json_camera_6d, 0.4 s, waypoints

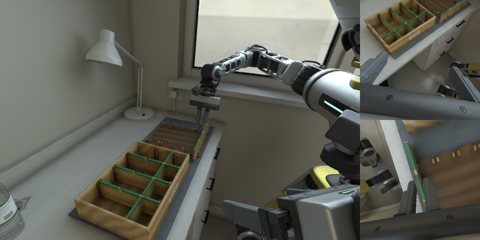R 81 21 752, -18 97 19, -91 -23 34, 14. L 123 118 269, -36 24 90, 93 0 37, 110. Camera 492, 4 -88 -47
{"right": {"position": [0.081, 0.021, 0.752], "rotation": [-0.376, 0.109, -0.920, -0.909, -0.234, 0.344], "gripper": 0.014}, "left": {"position": [0.123, 0.118, 0.269], "rotation": [-0.086, -0.971, 0.225, 0.929, 0.004, 0.371], "gripper": 0.110}}

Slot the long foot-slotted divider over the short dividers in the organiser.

{"right": {"position": [0.090, 0.030, 0.766], "rotation": [-0.306, 0.136, -0.942, -0.942, -0.188, 0.278], "gripper": 0.014}, "left": {"position": [0.123, 0.118, 0.269], "rotation": [-0.086, -0.970, 0.225, 0.928, 0.004, 0.371], "gripper": 0.110}}
